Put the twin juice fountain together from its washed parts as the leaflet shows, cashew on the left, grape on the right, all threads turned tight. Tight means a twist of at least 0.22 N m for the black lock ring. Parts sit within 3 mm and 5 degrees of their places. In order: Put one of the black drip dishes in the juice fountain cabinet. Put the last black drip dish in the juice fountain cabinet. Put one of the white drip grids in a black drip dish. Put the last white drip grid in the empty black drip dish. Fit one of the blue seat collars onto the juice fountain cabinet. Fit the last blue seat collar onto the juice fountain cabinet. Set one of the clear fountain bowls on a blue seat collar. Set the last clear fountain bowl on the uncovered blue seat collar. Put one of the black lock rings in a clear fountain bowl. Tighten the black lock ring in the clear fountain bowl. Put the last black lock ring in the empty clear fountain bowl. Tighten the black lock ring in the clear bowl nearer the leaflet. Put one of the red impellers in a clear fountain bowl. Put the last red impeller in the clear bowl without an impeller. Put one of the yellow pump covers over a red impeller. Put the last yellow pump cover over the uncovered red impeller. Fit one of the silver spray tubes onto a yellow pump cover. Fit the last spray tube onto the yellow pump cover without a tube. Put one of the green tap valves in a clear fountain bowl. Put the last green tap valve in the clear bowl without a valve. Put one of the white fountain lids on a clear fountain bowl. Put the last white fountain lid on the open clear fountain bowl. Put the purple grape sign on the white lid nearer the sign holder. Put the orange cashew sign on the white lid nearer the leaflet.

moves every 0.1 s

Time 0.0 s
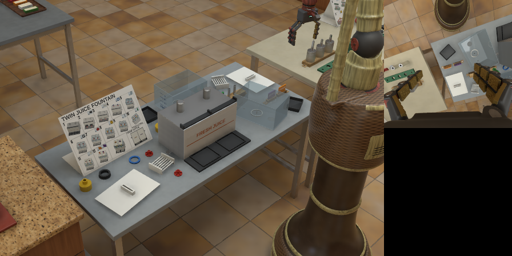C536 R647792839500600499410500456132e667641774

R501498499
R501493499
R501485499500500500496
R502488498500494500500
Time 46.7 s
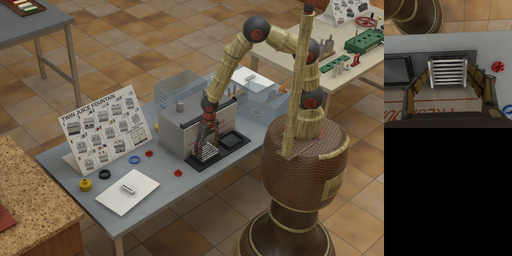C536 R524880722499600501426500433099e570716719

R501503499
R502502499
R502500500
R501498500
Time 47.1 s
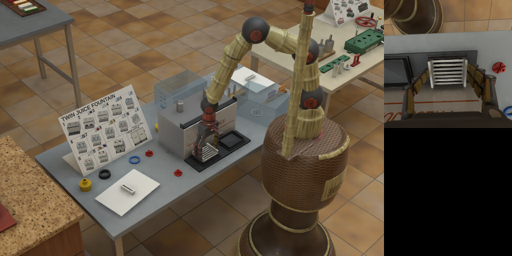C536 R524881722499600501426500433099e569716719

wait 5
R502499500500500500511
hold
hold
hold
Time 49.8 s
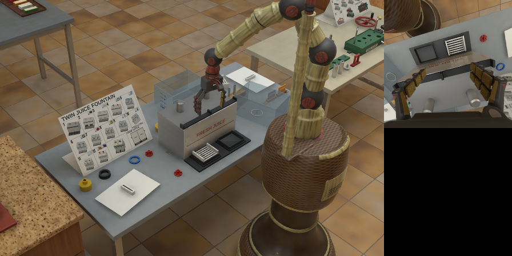C536 R527829744498600500411498454118e605692723

R508484561500520499500
R509488562501520499500
R509489562501521499500
R509489561501521500500
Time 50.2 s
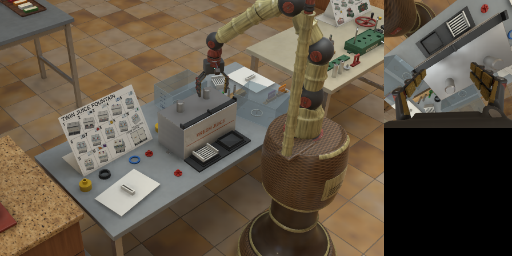C536 R529824770499600499402499483118e605692731

R509493562501521500500
R509498562501521499500
R509505562501521499500
R509511561501521500500
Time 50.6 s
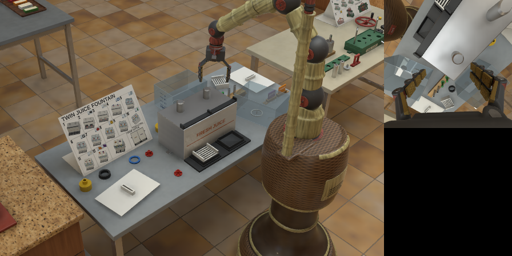C536 R532823796499600499401499513118e601695742

R509517559501520500500
R509521558502519500500
R509524557502519500500
R509524557501519500500
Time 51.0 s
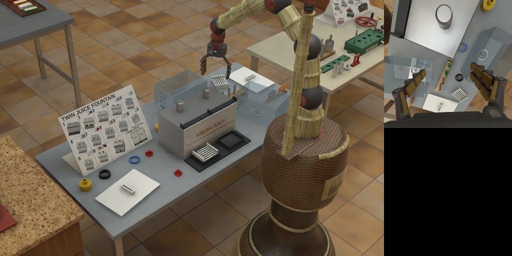C536 R535832821499600499409499541118e595703757

R509524558501519500500
R509525558501520500500
R509525557501520500500
R509525556502519500500
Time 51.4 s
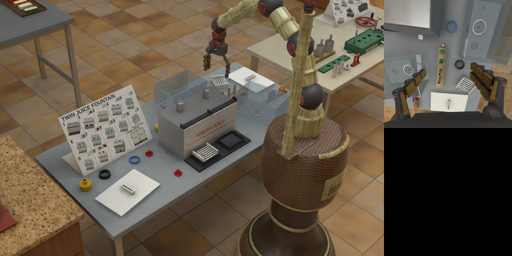C536 R538843845500600498425501566118e590715775

R508524556502519500500
R508525556501519500500
R509525557501519500500
R509527556502519500500
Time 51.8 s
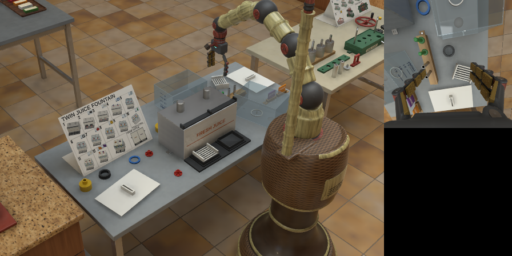C536 R541854869500600498446501584118e588731792

R508529554502518500500
R507532549502517500500
R506535537502513501500
R504535524502509501500
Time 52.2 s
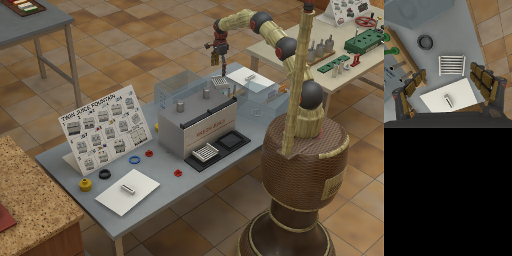C536 R544867890500600499467501595118e587752806

R502528511
R501520503
R501509499
hold
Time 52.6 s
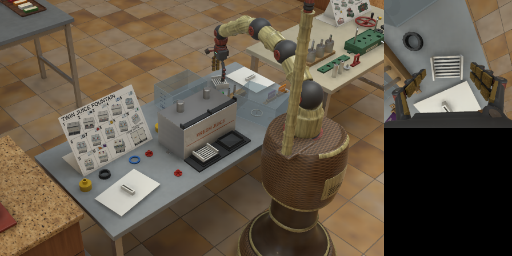C536 R544877893500600500471500596118e587760809

R500498499
hold
hold
hold
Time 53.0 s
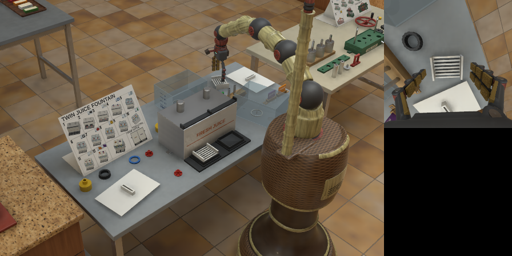C536 R544877893500600500471500596118e587760808

R500499498
R499499497
hold
hold
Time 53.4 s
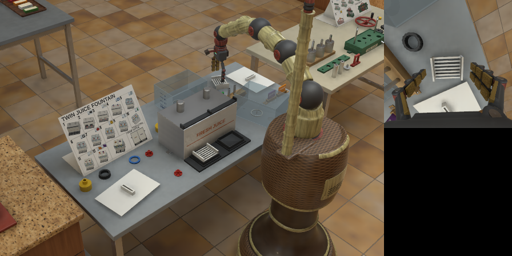C536 R544877893500600500471500596118e587760808

hold
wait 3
R500506498
R500514496500501500500
R500518496
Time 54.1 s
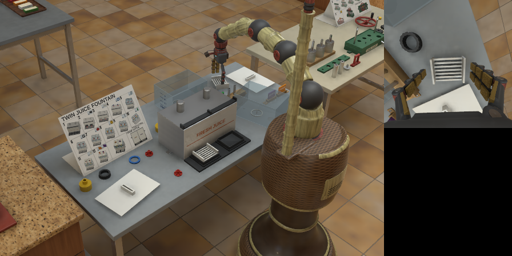C536 R544882892500600500472500596118e586762809

R500513499500500500500
R501507499
hold
hold
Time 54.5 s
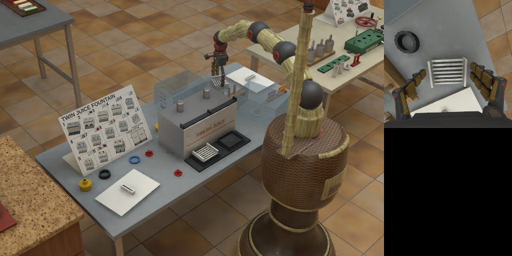C536 R544885893500600500471500596118e586765810

R500498498500500500475
R500498498
hold
hold
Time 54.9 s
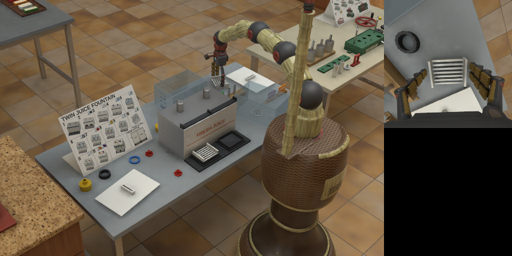C536 R544885892500600500471500596111e586765810

hold
hold
hold
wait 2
R500498499501500500490
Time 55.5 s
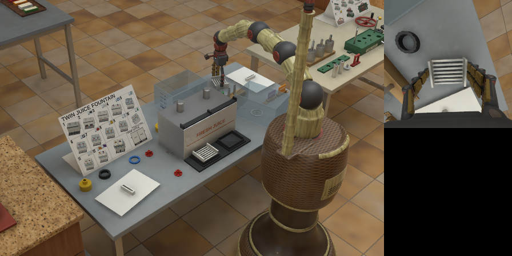C536 R544885892500600500471500596099e586765810

hold
R500498498500500500500
hold
hold
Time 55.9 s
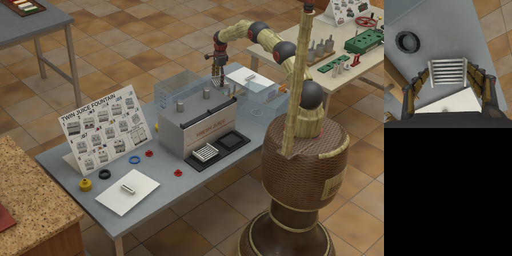C536 R544885892500600500471500596099e586764809

hold
R501488499
R501477497
R501461491501497500500
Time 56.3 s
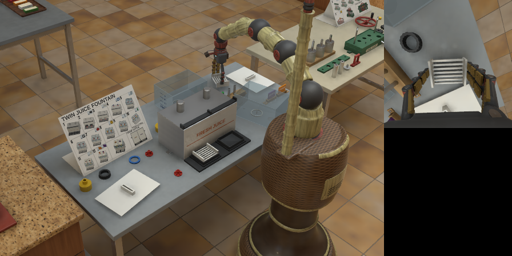C536 R544879892500600500471500596099e586761809

R502454480500492500500
R502453466500486500500
R504459453499482499500
R504465447499479499500
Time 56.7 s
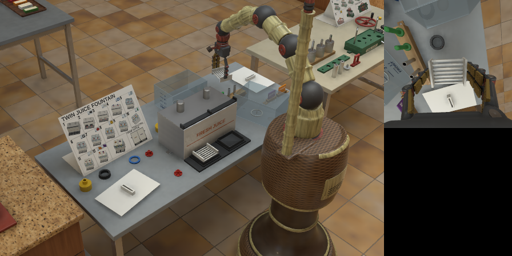C536 R545861876499600501451498587099e589739798

R504469445499477499500
R505471443499477499500
R505471443499477499500
R505471443498477499500
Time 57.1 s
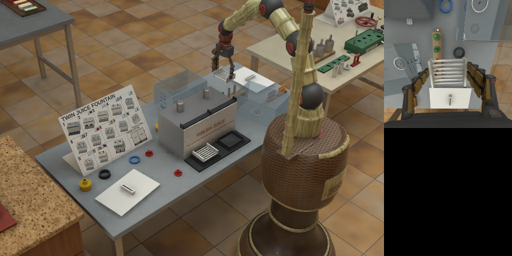C536 R547849853499600502424498565099e593719781

R505471443498477499500
R505472443498477500500
R505472443499477500500
R506473443499476499500
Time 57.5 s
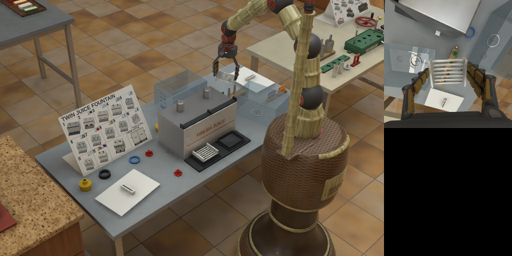C536 R550838828499600502407499536099e599705763

R506474442499476499500
R505477441498476499500
R505480440498476499500
R506484440499475500500
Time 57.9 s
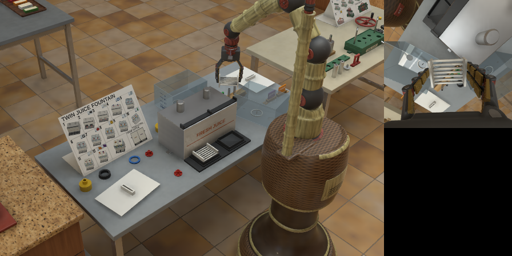C536 R552829803500600501400500500099e607695744

R507488439499474500500
R507490438498474500500
R506492438498475500500
R506494438499475500500
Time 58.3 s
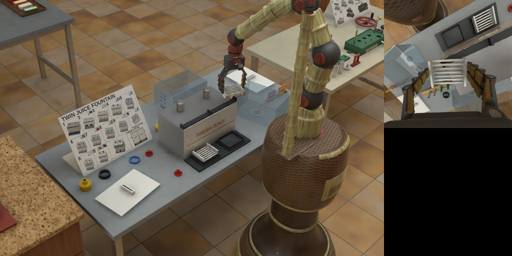C536 R554826777499600501407500463099e617690728

R506498438499474499500
R506507441498475499500
R505519447498478500500
R504538467498486501500
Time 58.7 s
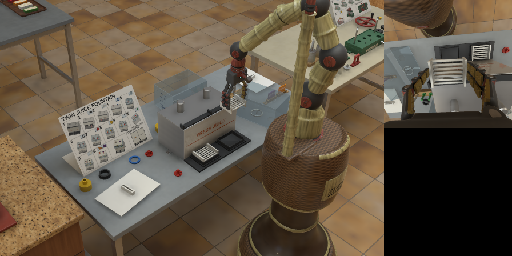C536 R556831753500600501425501434099e624689720

R502553487
R500561498
R500559500
R502552500
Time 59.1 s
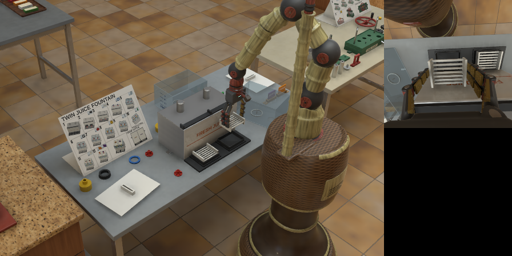C536 R556857752501600499426500433099e607696728

R502544499501499501500
R502532500
R501521500
R500509500
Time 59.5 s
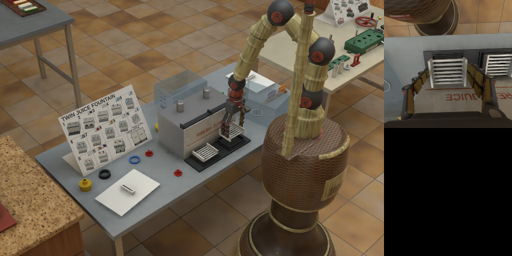C536 R557870752500600500426500432099e595704733

R501502500
hold
hold
hold
hold
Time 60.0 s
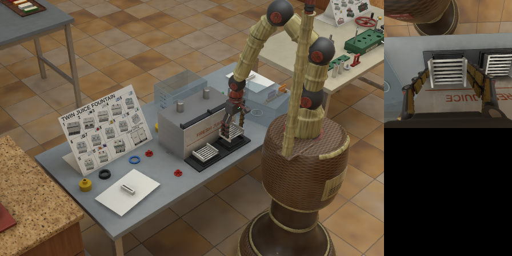C536 R557870752500600500426500432099e594705734

R501499501
R502499501
hold
hold
R501498500
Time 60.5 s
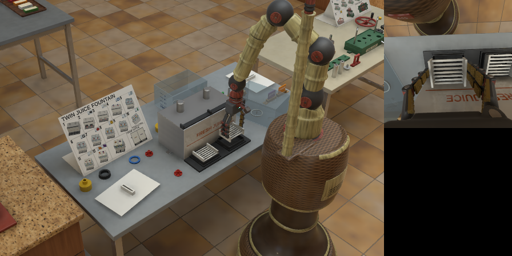C536 R557870752500600500426500432099e594705734

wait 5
R501499500
R501501500500501500500
R501503499
R500504499
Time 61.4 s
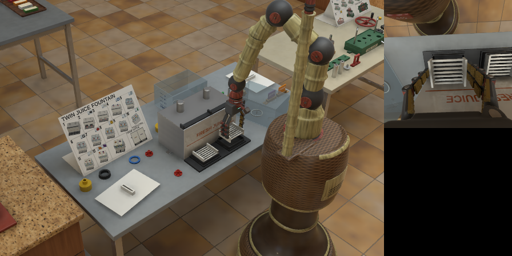C536 R557871752500600500426500433099e593705734

R500503499501500501500
R501503499
R502503499
R501504500
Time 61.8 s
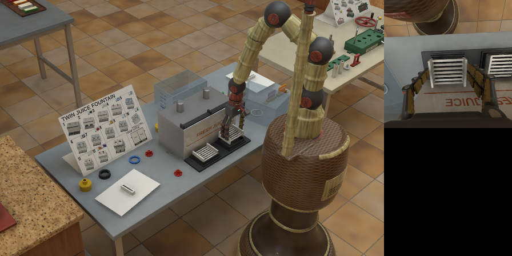C536 R556873752499600501426500433099e592707735

R500503501
R501503500
R501503500
R502504500
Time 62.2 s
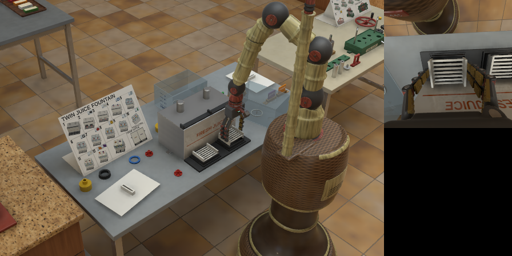C536 R556875752499600501426500433099e590708736

R502504500
R501504500
R501503500
R501503500
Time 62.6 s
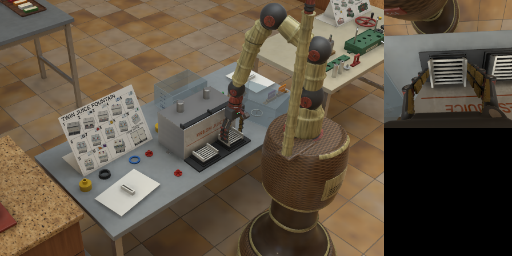C536 R556878752499600501426500433099e588710736

R501503500
R501503500
R501503500
R501503500
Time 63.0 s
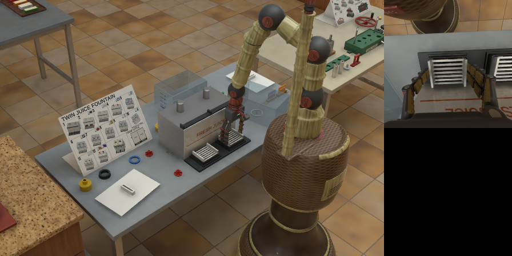C536 R556880752499600501426500433099e587711737

R501502500
hold
R501498500
hold
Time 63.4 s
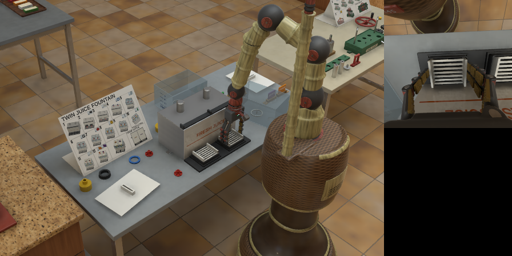C536 R556880752500600501426500433099e586712737

hold
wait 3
R502499499500501500511
hold
hold
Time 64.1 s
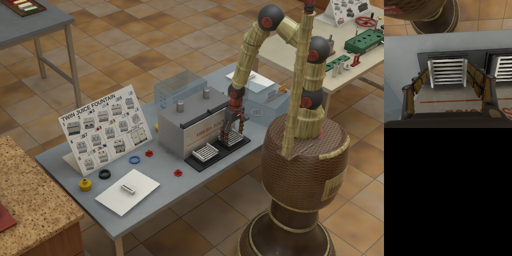C536 R556880752499600501425500434099e586712737

hold
hold
hold
hold
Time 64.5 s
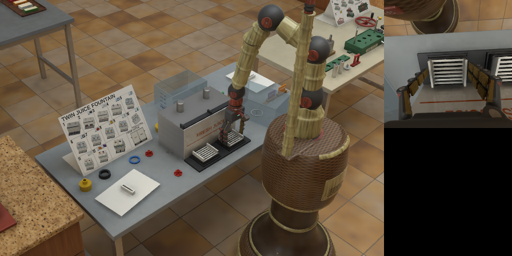C536 R556881752500600501425500434110e586712737

hold
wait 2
R501488500
R501475500
R498458500500499500500
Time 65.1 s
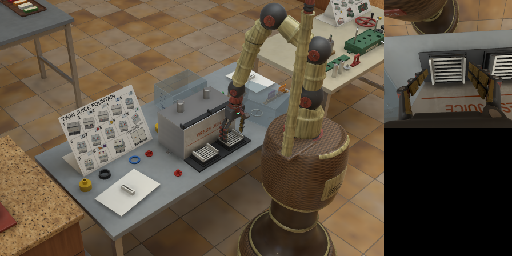C536 R556876752499600501425500434110e590708736

R495447498500499500464
R487440496500499500500
R479440494499498499500
R471443492499497499500
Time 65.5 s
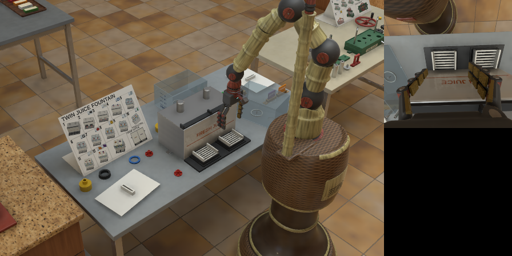C536 R551852750499600501427500432110e605696727

R464448490499496499500
R455456488499495499500
R449465486499495500500
R443474484499495500500
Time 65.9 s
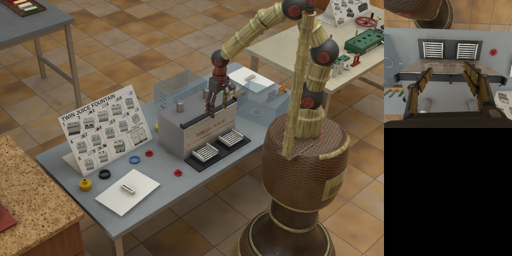C536 R532833745500600501432500427081e606692723

R441481483499494500500
R439487482499493500500
R440490482499493501500
R439491483499494501500
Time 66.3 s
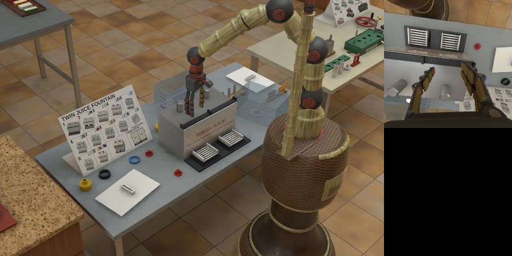C536 R506828738501600500439501421074e590697723

R440492483500494501500
R441499483500494501500
R442507483499494501500
R445520484499494501500
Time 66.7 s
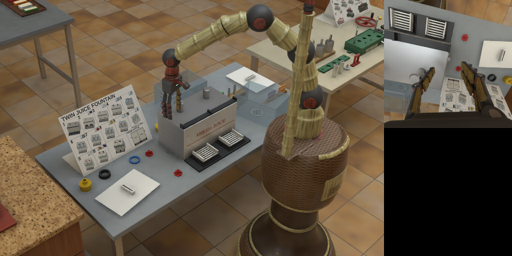C536 R480828731502600500446501416074e570706721

R449532486500494502500
R453540487500495502500
R455541487499495502500
R457543487499495502500
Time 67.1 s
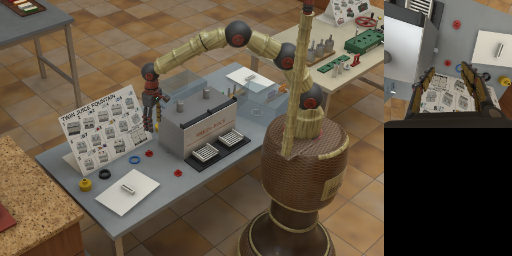C536 R458843725502600500453501412074e550724720

R458545488500496502500
R461548489500496502500
R465550490500496502500
R474548492500497502500
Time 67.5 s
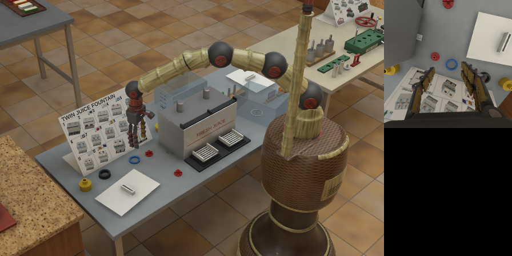C536 R441864720502600500459501409074e534747718

R484543495500498502500
R493533498
R499522500
R502509500
